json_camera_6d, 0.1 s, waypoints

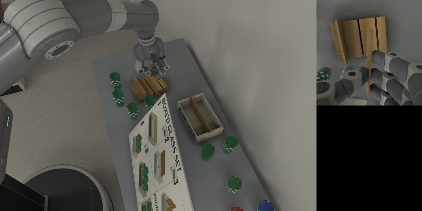R -21 -139 1044, 10 50 86, 93 -35 9, 0, tips 0 -11 175, 30 9 177, 0 9 178, -30 9 177. Camera 964, -2 -54 -84
{"arm": {"position": [-0.021, -0.139, 1.044], "rotation": [-0.351, -0.788, 0.506, 0.930, -0.354, 0.095], "gripper": 0.000, "thumb": [0.000, -0.011, 0.175], "index": [0.030, 0.009, 0.177], "middle": [0.000, 0.009, 0.178], "ring": [-0.030, 0.009, 0.177]}}

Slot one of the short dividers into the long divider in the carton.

{"arm": {"position": [0.036, -0.099, 1.011], "rotation": [0.083, -0.840, 0.536, 0.990, 0.008, -0.141], "gripper": 0.000, "thumb": [0.000, 0.014, 0.160], "index": [0.030, -0.005, 0.171], "middle": [0.000, -0.007, 0.172], "ring": [-0.030, -0.005, 0.171]}}
